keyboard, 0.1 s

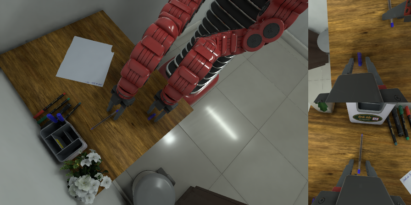R -73 635 182, -35 88 -31, -65 0 76, 35. L 93 636 179, -26 94 -22, -65 0 76, 35. Camera 1400, 14 93 35, 99 -15 0

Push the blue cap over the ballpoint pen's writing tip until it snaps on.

R> x35 L> x35
